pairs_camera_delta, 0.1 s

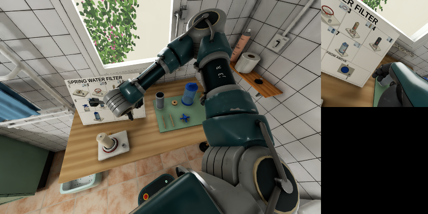R -140 20 554, 0 60 80, 4 -80 60, 74, tips 15 2 124, 24 92 125, 6 91 125, -10 40 66, -21 39 60. Base. Head -31 53. Camera 657, 0 -60 -80

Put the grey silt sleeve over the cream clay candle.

position x=+40 y=-30 z=+30 rotation rx=+0.2 ry=-8.4 rz=-11.2 grip=+1 thumb thumb_x=+0 thumb_y=+0 thumb_z=+0 index index_x=+0 index_y=+0 index_z=+0 middle middle_x=+0 middle_y=+0 middle_z=+0 ring ring_x=+0 ring_y=+0 ring_z=+0 little little_x=+0 little_y=+0 little_z=+0 | base forward=+0 left=+0 turn_left=+0.0
